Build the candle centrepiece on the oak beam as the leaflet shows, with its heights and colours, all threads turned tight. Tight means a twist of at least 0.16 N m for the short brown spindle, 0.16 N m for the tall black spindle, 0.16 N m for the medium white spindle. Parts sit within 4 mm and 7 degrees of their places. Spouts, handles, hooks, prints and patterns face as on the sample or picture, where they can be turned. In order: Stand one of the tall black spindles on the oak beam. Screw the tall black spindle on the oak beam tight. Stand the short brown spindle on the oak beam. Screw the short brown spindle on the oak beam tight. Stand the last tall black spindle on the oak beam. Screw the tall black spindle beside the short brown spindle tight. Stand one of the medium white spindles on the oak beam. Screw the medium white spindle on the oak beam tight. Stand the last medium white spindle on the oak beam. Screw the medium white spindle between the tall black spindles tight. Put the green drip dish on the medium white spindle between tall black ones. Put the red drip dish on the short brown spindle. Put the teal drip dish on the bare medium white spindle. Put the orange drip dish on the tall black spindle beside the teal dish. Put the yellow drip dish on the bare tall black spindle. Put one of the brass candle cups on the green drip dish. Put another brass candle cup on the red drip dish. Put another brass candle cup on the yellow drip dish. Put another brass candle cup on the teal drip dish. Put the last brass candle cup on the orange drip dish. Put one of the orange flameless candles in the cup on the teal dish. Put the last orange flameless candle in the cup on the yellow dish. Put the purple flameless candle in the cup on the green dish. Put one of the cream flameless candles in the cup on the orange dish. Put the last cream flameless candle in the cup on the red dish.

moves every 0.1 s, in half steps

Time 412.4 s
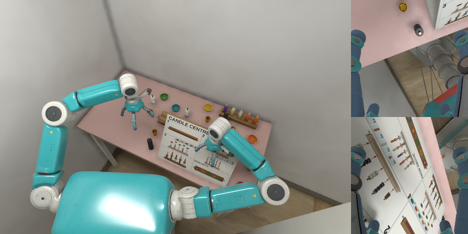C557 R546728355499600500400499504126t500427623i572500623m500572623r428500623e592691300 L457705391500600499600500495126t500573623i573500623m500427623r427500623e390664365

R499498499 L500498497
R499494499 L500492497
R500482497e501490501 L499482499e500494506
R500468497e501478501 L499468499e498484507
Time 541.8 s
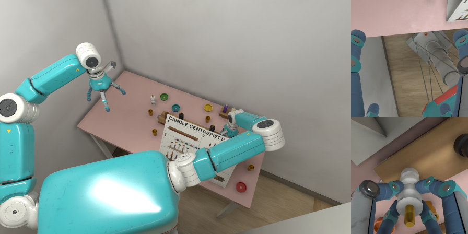C557 R580768392501600500531500595024t500481623i519500622m500519623r482500623e587663341 L429670392500600499597500524126t500573623i573500623m500427623r427500623e373636351

R500496497501606501500
R501498499501606501500t500514493i482500491m500481490r520500490
R500498500500608500500
R500498500500608500500
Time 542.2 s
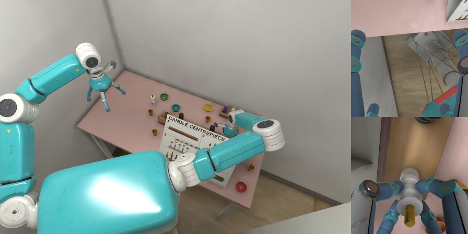C557 R580768392500600500584500554024t500482623i519500622m500519623r482500623e587663341 L429670392500600499597500524126t500573623i573500623m500427623r427500623e373636351

R501498499500608500500
R501498499500608500500
R501498499500606500500i482499491
R501498499500606500500i482499491r520499490
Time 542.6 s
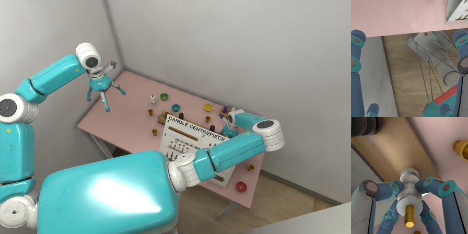C557 R580768392500600500597499477024t500482623i519500622m500519623r481500623e587663341 L429670392500600499597500524126t500573623i573500623m500427623r427500623e373636351

R501498499500606500500
R501498499500600500500
R501498499500562500500
hold
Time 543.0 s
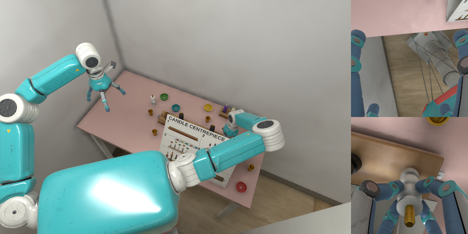C557 R580768392500600500554500416024t500482623i519500622m500519623r481500623e587663341 L429670392500600499597500524126t500573623i573500623m500427623r427500623e373636351

R501498499500504500500
hold
Ri482499491r520499490
Rt500511495i486499494m500485493r515499493
Rt500504498i495500498m500495498r505500498
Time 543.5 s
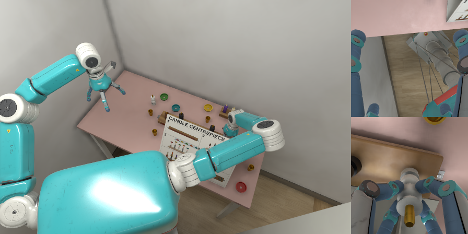C557 R580768392500600500553500415025t500481623i519500622m500519623r481500623e587664341 L429670392500600499597500524126t500573623i573500623m500427623r427500623e373636351

R500498497501496499500t500499500i501500500m500501500r499500500
R500498497500486500500t500498500i502500500m500502500r498500500
R500498497500472500500t500497500i503500500m500503500r497500500
R499498499500442500500t500496500i504500500m500504500r496500500
